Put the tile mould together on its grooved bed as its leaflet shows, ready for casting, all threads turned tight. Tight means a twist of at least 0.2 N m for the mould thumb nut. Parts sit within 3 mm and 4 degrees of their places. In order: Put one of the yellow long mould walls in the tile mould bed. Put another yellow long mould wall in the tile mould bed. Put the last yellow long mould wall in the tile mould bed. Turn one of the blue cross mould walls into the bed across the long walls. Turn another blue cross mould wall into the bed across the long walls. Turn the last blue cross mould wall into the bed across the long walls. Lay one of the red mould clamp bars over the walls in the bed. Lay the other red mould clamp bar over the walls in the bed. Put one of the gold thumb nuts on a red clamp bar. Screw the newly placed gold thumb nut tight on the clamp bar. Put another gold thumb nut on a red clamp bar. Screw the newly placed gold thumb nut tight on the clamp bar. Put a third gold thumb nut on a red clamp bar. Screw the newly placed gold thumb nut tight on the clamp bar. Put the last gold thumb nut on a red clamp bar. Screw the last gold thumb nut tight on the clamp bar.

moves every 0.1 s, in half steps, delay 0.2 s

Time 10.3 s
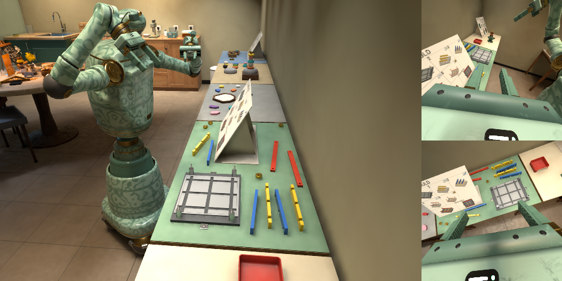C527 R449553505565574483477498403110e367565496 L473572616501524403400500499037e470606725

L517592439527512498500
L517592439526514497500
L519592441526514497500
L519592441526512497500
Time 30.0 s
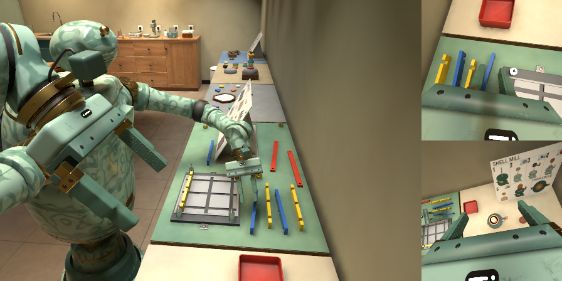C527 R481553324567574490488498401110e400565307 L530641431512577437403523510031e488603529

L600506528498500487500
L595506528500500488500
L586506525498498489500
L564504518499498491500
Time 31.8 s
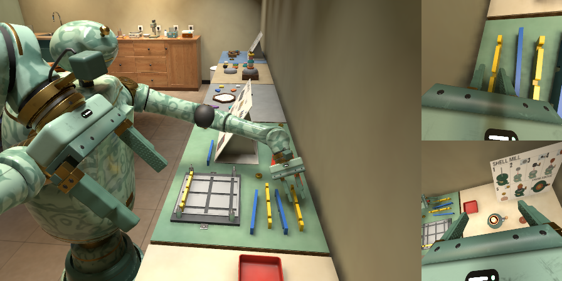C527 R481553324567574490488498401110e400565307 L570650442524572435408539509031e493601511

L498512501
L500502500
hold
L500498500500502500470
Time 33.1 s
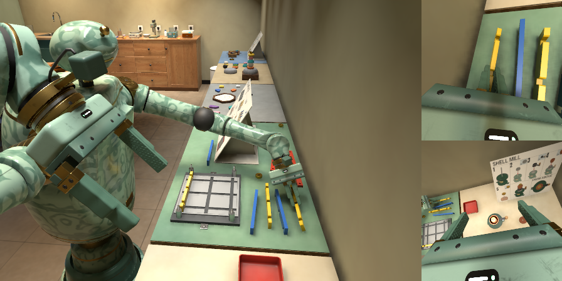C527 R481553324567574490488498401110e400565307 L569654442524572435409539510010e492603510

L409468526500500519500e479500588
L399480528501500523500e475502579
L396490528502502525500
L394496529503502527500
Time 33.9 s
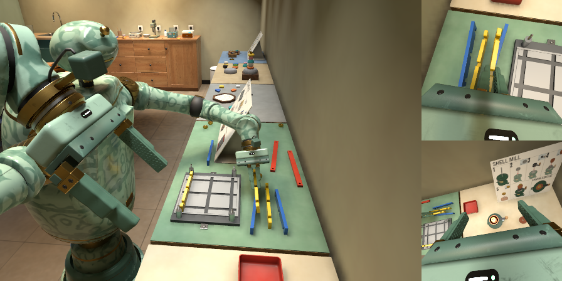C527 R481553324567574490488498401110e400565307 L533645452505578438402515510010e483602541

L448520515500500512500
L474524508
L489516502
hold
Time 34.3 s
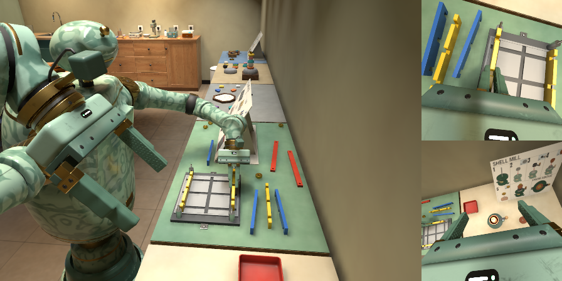C527 R481553324567574490488498401110e400565307 L516648457495579439401501510010e477603550

hold
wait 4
L500500500500502500500
L503502501499502503500
L503504501
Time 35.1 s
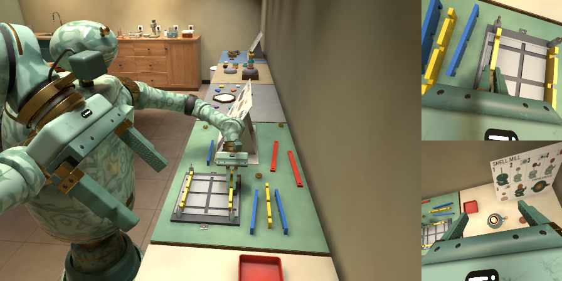C527 R481553324567574490488498401110e400565307 L515650457494579439401501510010e477604550

L500506500
L498508501
L498508501
L500508500
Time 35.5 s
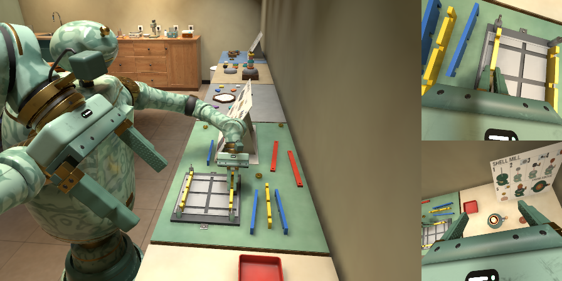C527 R481553324567574490488498401110e400565307 L516651457492579439401499511010e477604549

L500510500
L498508501
L500500500
hold
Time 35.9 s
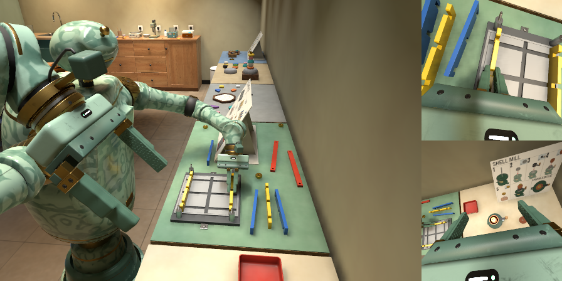C527 R481553324567574490488498401110e400565307 L516652457493578438401499511010e477605549

hold
hold
hold
hold
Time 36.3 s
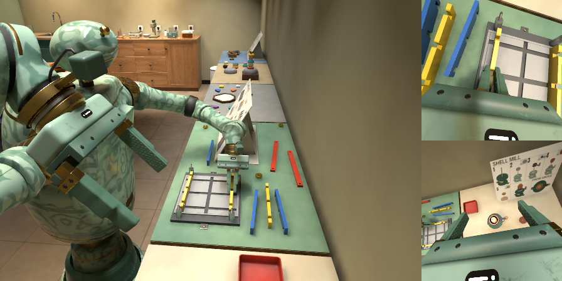C527 R481553324567574490488498401110e400565307 L516652457493578438401499511010e477605549

L498498501500500500521
L498496501
L502482499
L509468496500502500506
L535466484
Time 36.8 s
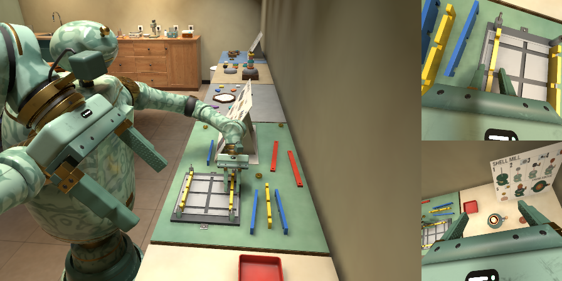C527 R481553324567574490488498401110e400565307 L516652457492578438401499511031e477605549

L561470472
L577480464502500499500
L583488462
L581496463502502499500
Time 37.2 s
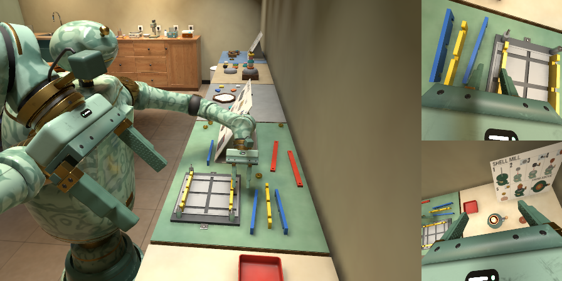C527 R481553324567574490488498401110e400565307 L525645453492578438401499512037e482602544

L575500468
L556500475501500497500
L535500484
L517500493
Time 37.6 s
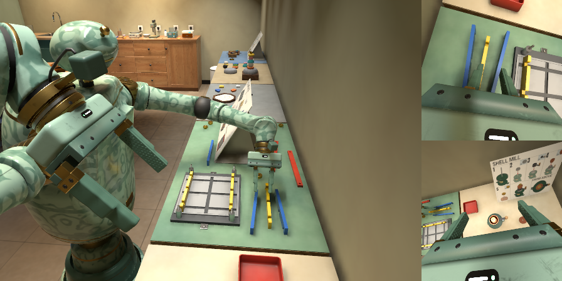C527 R481553324567574490488498401110e400565307 L542644446491579439401499514037e491598526

L506500498
hold
hold
hold
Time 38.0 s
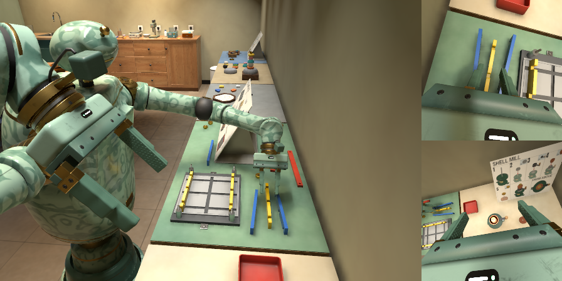C527 R481553324567574490488498401110e400565307 L546644444492579439401500513037e492597521

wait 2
L499514503
L502530506
L502540506
L501542504
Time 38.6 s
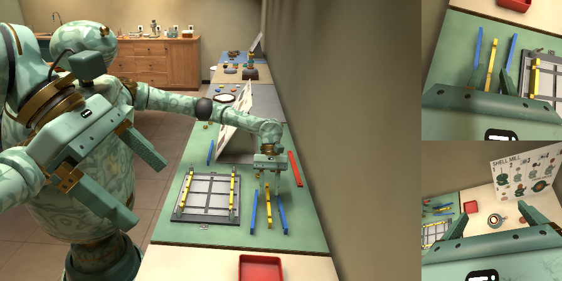C527 R481553324567574490488498401110e400565307 L546647444492579439401500513037e492598521

L498538501
L498526501
L498514501
hold
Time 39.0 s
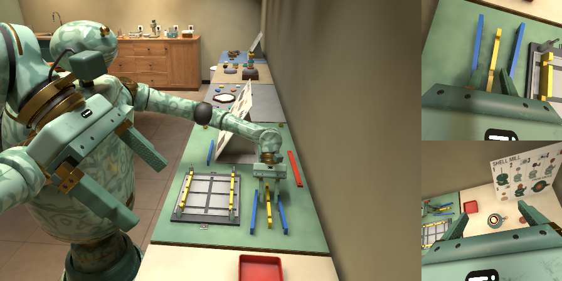C527 R481553324567574490488498401110e400565307 L546655445492579439401500513037e491602519

hold
L500498500500500500464
hold
L500500500
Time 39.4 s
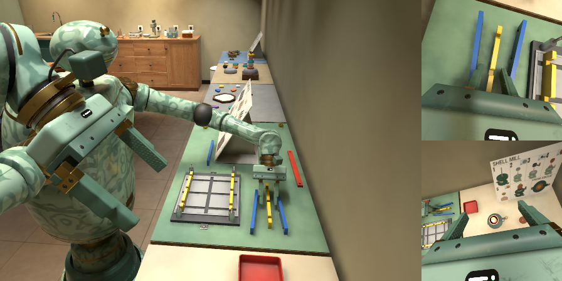C527 R481553324567574490488498401110e400565307 L546656445492579439401500513037e491603519

hold
hold
hold
L492482503
L484462505
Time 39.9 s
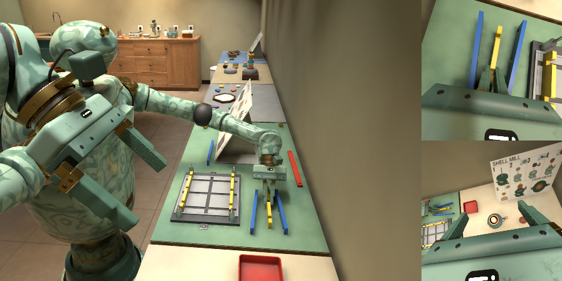C527 R481553324567574490488498401110e400565307 L546656445492579439401500513010e491603518

L463444512
L438440519
L417446523498498501500
L407460525
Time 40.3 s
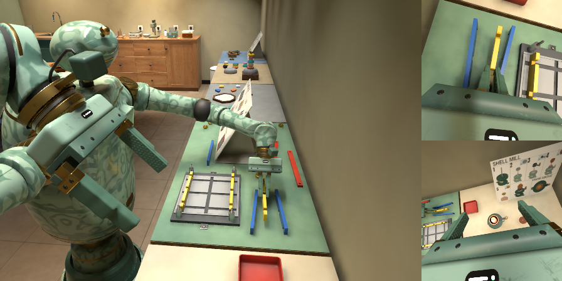C527 R481553324567574490488498401110e400565307 L540648447493579440401501513010e490600525

L402472529
L400482530
L399496528500500500500
L401514527
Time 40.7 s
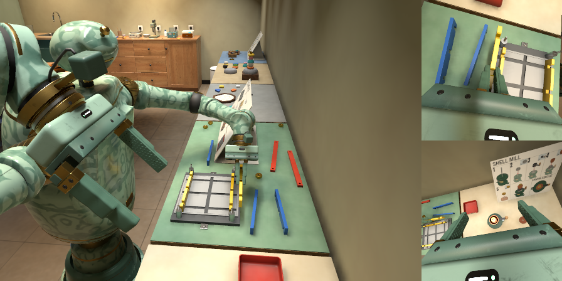C527 R481553324567574490488498401110e400565307 L520640453494579439401501511010e483599544

L413534524499500503500
L431546519
L456544512
L477532508
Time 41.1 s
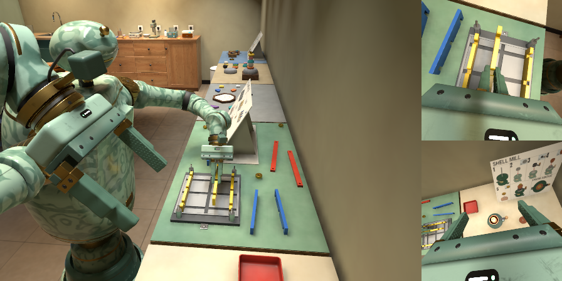C527 R481553324567574490488498401110e400565307 L500645458494579439401500511010e473600556

L491518504
hold
hold
hold
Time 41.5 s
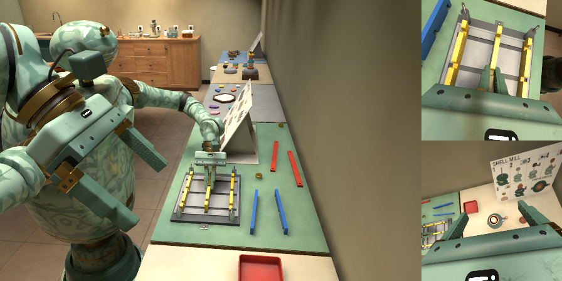C527 R481553324567574490488498401110e400565307 L496651460493579439401500511010e469603559

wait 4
L500502500
L500504500
L498508501
L498510501
L498510501
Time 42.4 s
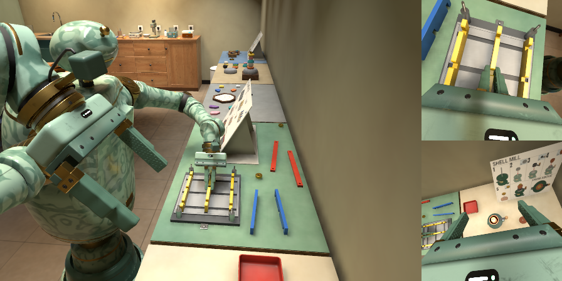C527 R481553324567574490488498401110e400565307 L496651460493579439401500511010e469603559

L500508500
L500508500
L500506500
L500500500
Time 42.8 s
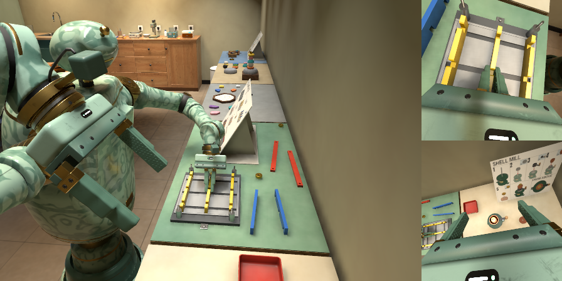C527 R481553324567574490488498401110e400565307 L496653460493579439401500511010e468604558

hold
hold
hold
hold
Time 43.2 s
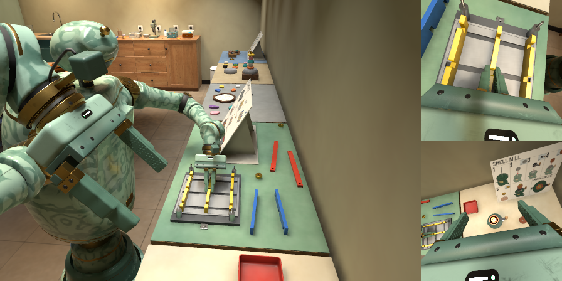C527 R481553324567574490488498401110e400565307 L496653460493579439401500511010e468604558

hold
L500498500500500500521
L500496500
L502482499
L508468495500500500506
L533464481500502500500
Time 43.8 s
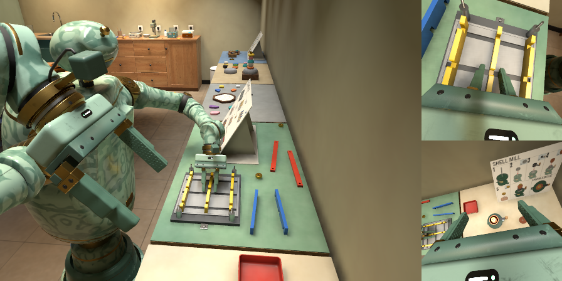C527 R481553324567574490488498401110e400565307 L496653460493579439401500511031e469604558

L557468467500504500500
L572476457500504500500
L580486455502506499500
L582496453502508499500
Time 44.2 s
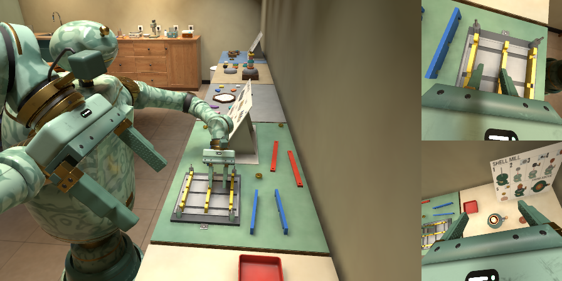C527 R481553324567574490488498401110e400565307 L505646455492579439401500513037e474602554

L582500453500508500500
L577504457500506500500
L568504462501506497500
L553502472501504497500
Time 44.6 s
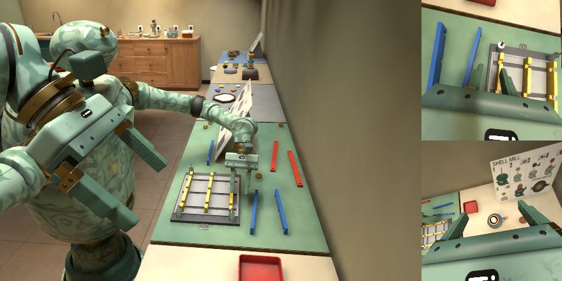C527 R481553324567574490488498401110e400565307 L523645444488579440402499519037e486601537

L536502481
L516502492
hold
hold
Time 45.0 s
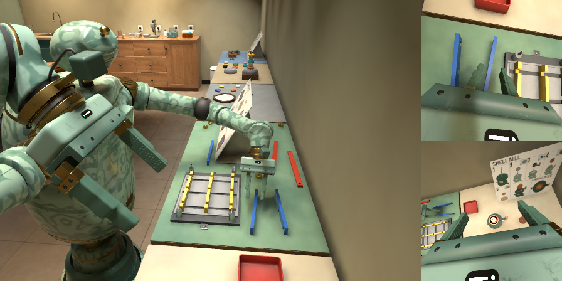C527 R481553324567574490488498401110e400565307 L533645439486579441402499522037e491599524

L500500500
hold
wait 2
L496512491500502500500
L494526480
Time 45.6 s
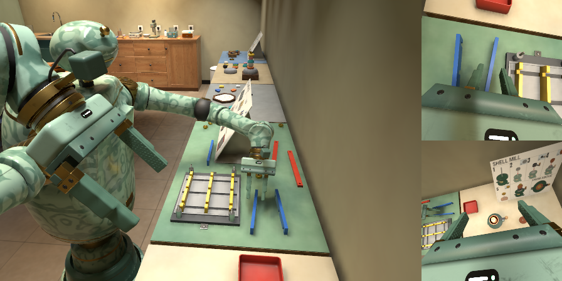C527 R481553324567574490488498401110e400565307 L534646439487580441402500521037e491599524

L493538471
L494540468
L492534474
L493522483
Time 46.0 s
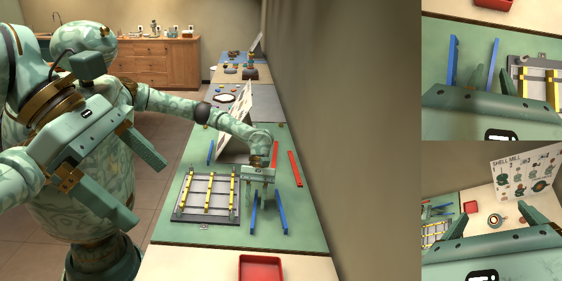C527 R481553324567574490488498401110e400565307 L533652434486580441403500522037e491602520

L496510491
hold
L500500500
L500500500500500500464
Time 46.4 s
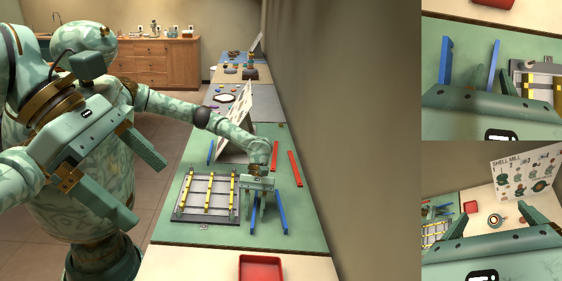C527 R481553324567574490488498401110e400565307 L532656430486580441402500522037e491605516

hold
hold
hold
hold
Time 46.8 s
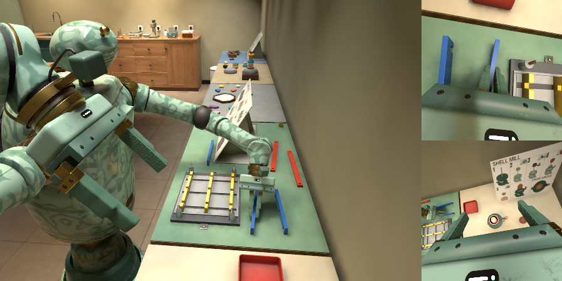C527 R481553324567574490488498401110e400565307 L532657430486580441402500522010e491605516

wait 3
L498498501
hold
hold
L499482496
L497464488500498500500
L495456470500490500500
L495454453500480500500
L495460446499472498500
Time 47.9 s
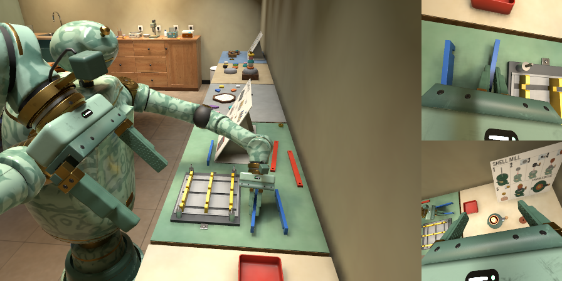C527 R481553324567574490488498401110e400565307 L532653429487580441402500521010e491603516

L496466447499468498500
L497470452499466498500
L496472454500466500500
L498474456500464500500
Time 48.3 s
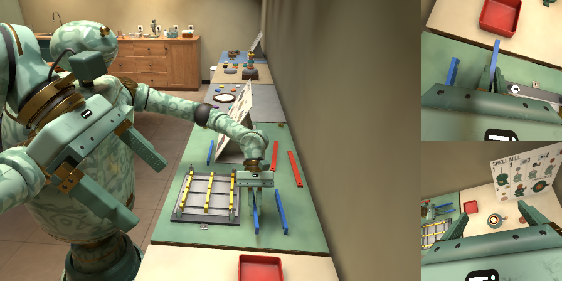C527 R481553324567574490488498401110e400565307 L531644418499580439400500502010e493601513

L498476456499464498500
L496476457499466498500
L496476457500466500500
L498476456500464500500
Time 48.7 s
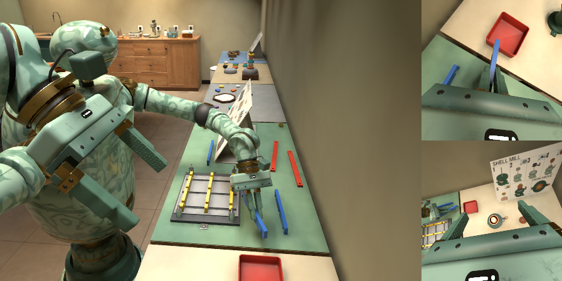C527 R481553324567574490488498401110e400565307 L530639408515580441403500476010e494599507

L498476456499464498500
L495476456499466498500
L495474456500466500500
L495474456500466500500e495462438
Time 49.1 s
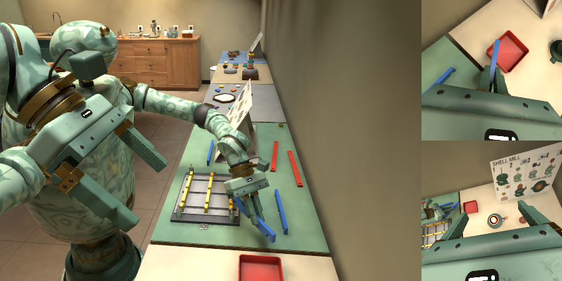C527 R481553324567574490488498401110e400565307 L530634398530579447413500451010e494596497

L493478457500470500500e495456441
L494482466500478500500e493464452
L496486476500486500500e492474467
L498490489
